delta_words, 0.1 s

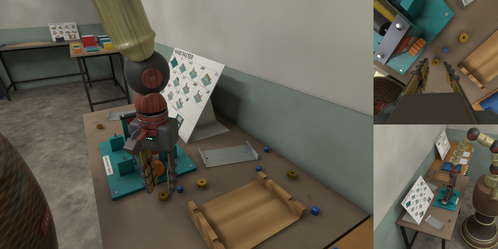R -74 379 383, 0 100 0, 95 0 -31, 40. Base. Camera 433, -2 49 87, 100 3 0

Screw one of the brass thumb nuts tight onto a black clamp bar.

R down 18 away 1 ccw 1 B500500500
